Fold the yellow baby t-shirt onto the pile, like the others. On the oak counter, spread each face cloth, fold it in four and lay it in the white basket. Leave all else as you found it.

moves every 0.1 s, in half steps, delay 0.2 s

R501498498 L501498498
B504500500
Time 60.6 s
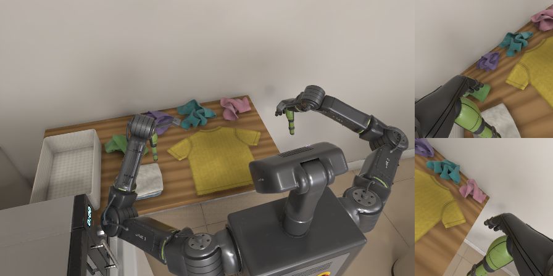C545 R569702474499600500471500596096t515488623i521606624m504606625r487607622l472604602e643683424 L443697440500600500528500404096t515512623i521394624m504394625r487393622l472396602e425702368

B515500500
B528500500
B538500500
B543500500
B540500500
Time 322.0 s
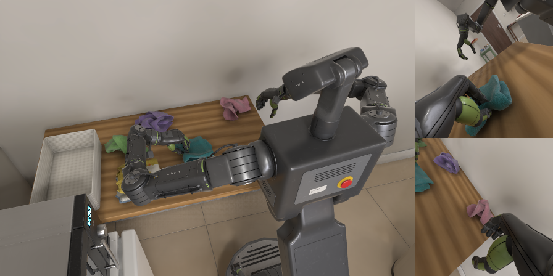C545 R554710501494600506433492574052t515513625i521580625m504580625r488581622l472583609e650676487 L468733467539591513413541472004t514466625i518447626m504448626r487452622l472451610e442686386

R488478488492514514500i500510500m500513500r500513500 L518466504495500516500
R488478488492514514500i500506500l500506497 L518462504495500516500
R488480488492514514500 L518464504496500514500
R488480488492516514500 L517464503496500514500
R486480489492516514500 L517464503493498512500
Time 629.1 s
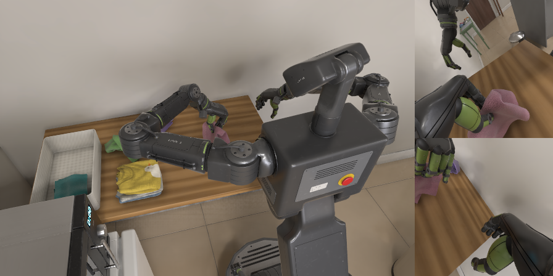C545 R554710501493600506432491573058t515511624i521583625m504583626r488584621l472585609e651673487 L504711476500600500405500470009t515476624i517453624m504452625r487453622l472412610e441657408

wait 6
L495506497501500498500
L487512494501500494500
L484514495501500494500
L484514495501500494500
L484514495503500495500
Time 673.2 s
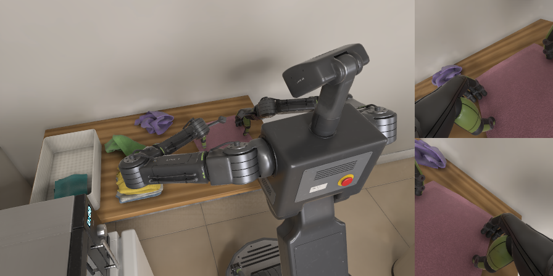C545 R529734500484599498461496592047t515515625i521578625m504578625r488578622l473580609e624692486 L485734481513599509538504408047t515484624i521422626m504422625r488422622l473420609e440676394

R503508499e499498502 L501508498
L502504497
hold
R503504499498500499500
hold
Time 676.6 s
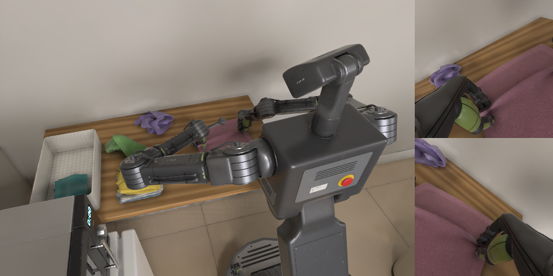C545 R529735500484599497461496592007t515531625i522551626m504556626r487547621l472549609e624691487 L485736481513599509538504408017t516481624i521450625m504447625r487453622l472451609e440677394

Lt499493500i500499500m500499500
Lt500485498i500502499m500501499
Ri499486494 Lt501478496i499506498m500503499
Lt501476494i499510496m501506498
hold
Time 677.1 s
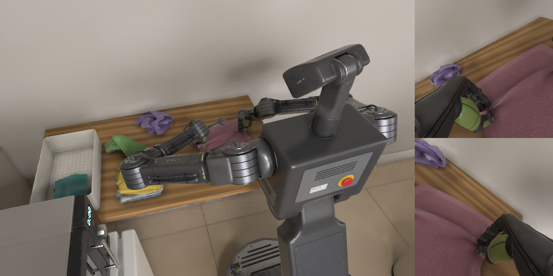C545 R529735500484599497461496592003t515535625i520551626m503554625r487547621l472549609e624691487 L485736481513599509538504408006t516473624i521453624m504451624r487453622l472451609e440677394

Lt501481494i498510495m501506498
Lt501480494m500507498
Li499511495
hold
hold
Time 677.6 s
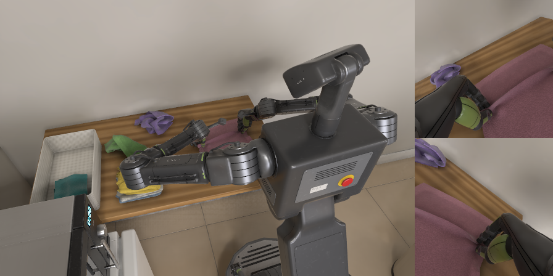C545 R529735500484599497461496592003t516535625i522551626m503554625r487547621l472549609e624691487 L485736481513599509538504408001t515469624i518453624m504453625r487453622l472451609e440677394

Lt500479493
Li494510496
hold
hold
L502504497i498510495
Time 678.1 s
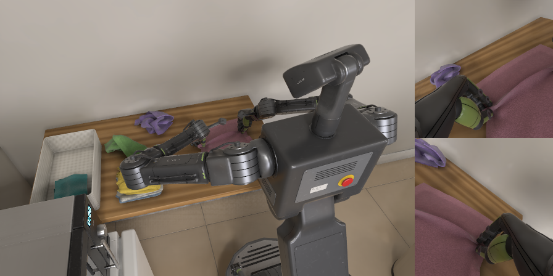C545 R529735500484599497461496592003t516535625i522551626m503554625r487547621l472549609e624691487 L485736481513599509538504408001t517469624i524453625m504453625r487453622l472451609e440677394

hold
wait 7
R503492495500502500500 L504488498
R504478493 L503472499
R504468493 L502462501500502500500
R507462497500502500500 L503460502
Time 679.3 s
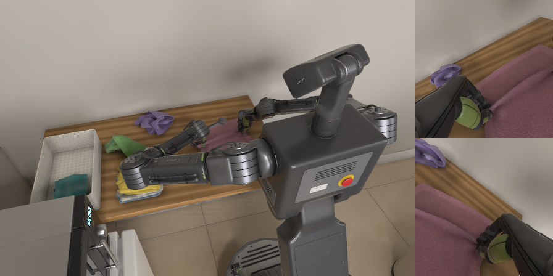C545 R529734500484599497462496592002t516536625i522552626m503554625r487547621l472549609e624691487 L485735481513599509538503408001t515470624i519454624m504453625r487453622l472451609e440677394

R506462499 L505460503
R506464499 L505462503500502500500
R506466499500502500500 L502466504
R507468500 L504466505500502500500e497484505
R506468501 L507464504e498484508
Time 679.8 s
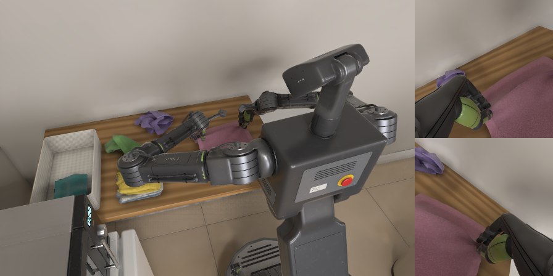C545 R530725499484599497463496593001t515537624i522552626m503554625r487547621l472549609e624688488 L485726482513599509537503407001t515470624i519454624m504454625r487453622l472451609e440673394

R510466504502502501500 L509464505502502501500e502488513
R513466506 L513464510
R515466507500502500500 L514464511500502500500
R515466509500502500500e509476508 L518464513500502500500
R519466512 L518466513502502501500
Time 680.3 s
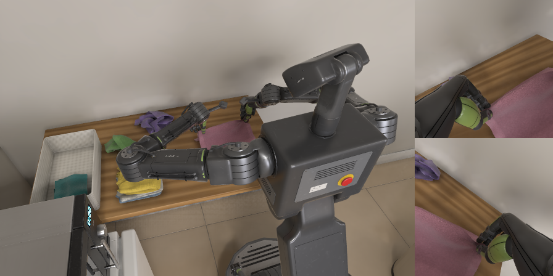C545 R531718500483599498464496593001t515537624i522552626m503554625r487547621l472549609e624684490 L486717484513599509535504406001t515470624i519454624m504454625r487453622l472451609e439670397

R520468513500502500500 L518468516
R522470511500502500500 L520470517500502500500
R520472513502502501500 L523474516
R522478514502502501500 L520478517502502501500
R522482514 L520482517
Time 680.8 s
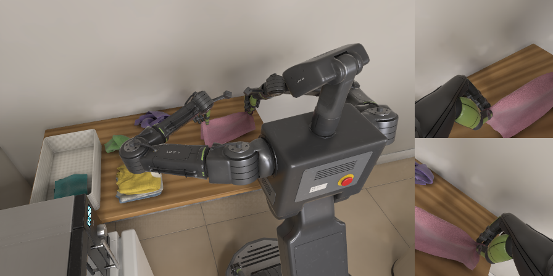C545 R536708504483599499466496594001t515537624i522552626m503554625r487547621l472549609e628678491 L491708489513599509533504406001t515470624i519454624m504454625r487453622l472451609e441668404

R521484515500504500500 L520484517502504501500
R519486514502504501500 L519486519
R521488515503504499500 L520488521503504499500
R523488516503504499500 L520490521
R525490517502504501500 L521490523502504501500
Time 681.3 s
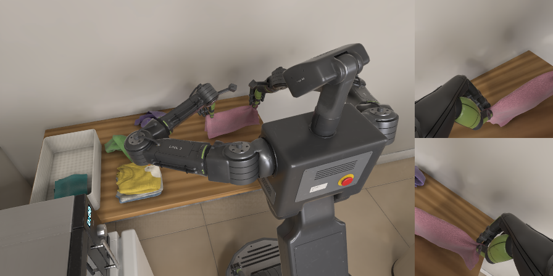C545 R541704508483599500468495595001t515537624i522552626m503554625r487547621l472549609e633676491 L495704493513599510531505405001t515470624i519454624m504454625r487453622l472451609e443668411

R525490520502504501500 L522490525502504501500
R525490520502504501500 L522492525502504501500
R524490522502504501500 L521492527502504501500
R524492522 L521492527502504501500e516494531
R526494523502504501500 L523492528e516494531
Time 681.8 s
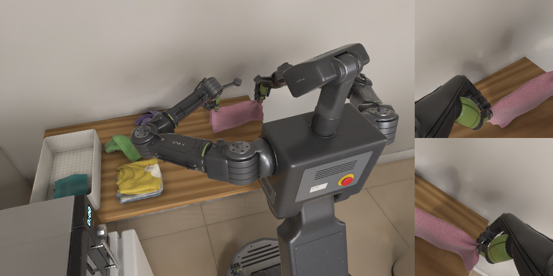C545 R547701513483598502472493596001t515537624i522552626m503554625r487547621l472549609e638675491 L501702500513599511528507404001t515470624i519454624m504454625r487453622l472451609e447668419

R528494524 L523494531503504499500e517496529
R528496524500504500500 L523496531e522502532
R526496523502504501500 L522496530502504501500e520504529
R518498513 L513498517
L505496503
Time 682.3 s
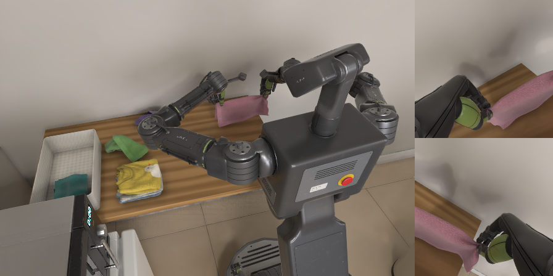C545 R554700521482598504475492597001t515537624i522552626m503554625r487547621l472549609e644674489 L507700510513598512524508403001t515470624i519454624m504454625r487453622l472451609e451668427

hold
hold
L499498497
hold
R500498500 L499500497
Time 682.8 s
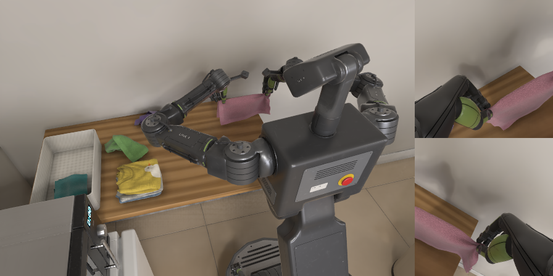C545 R556700523482598505476491597001t515537624i522552626m503554625r487547621l472549609e646674489 L509700512513598512523509403001t515470624i519454624m504454625r487453622l472451609e453668429

hold
R499496497
hold
hold
hold
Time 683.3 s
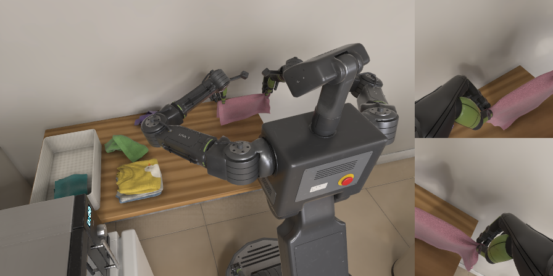C545 R556700523482598505476491597001t515537624i522552626m503554625r487547621l472549609e646674489 L509700512513598512523509403001t515470624i519454624m504454625r487453622l472451609e453668429

hold
hold
hold
hold
hold
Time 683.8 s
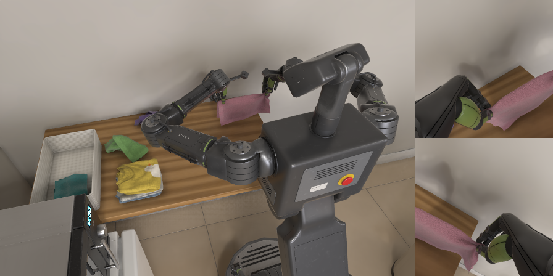C545 R556700523482598505476491597001t515537624i522552626m503554625r487547621l472549609e646674489 L509700512513598512523509403001t515470624i519454624m504454625r487453622l472451609e453668429

hold
hold
hold
hold
hold
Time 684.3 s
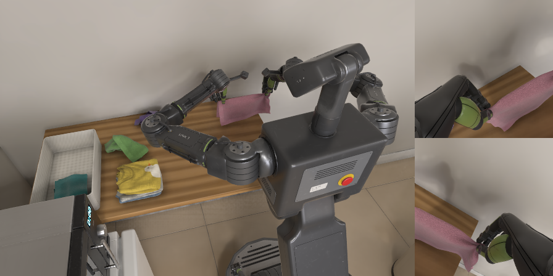C545 R556700523482598505476491597001t515537624i522552626m503554625r487547621l472549609e646674489 L509700512513598512523509403001t515470624i519454624m504454625r487453622l472451609e453668429

hold
hold
hold
hold
hold
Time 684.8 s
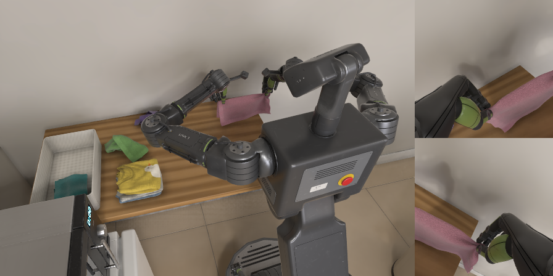C545 R556700523482598505476491597001t515537624i522552626m503554625r487547621l472549609e646674489 L509700512513598512523509403001t515470624i519454624m504454625r487453622l472451609e453668429

hold
hold
hold
hold
hold
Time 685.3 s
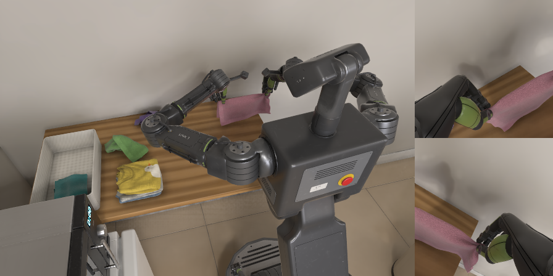C545 R556700523482598505476491597001t515537624i522552626m503554625r487547621l472549609e646674489 L509700512513598512523509403001t515470624i519454624m504454625r487453622l472451609e453668429

hold
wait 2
R500512504 L499512506
R498526511 L497526512502500501500
R496530510503500499500e497512498 L496530510
R498526503e501506498 L499526502503500499500
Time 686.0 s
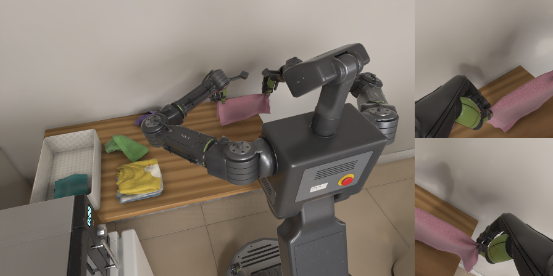C545 R556700523482598505476491597001t515537624i522552626m503554625r487547621l472549609e646675489 L509701512513598512523509403001t515470624i519454624m504454625r487453622l472451609e453668429

R501522494504502500500 L501522494506500501500
R504520486506502501500 L504520486506500501500
R506516475508500502500 L506516475506500501500
R509514470 L507514469506500501500
R509514466506500501500 L508514467506500501500
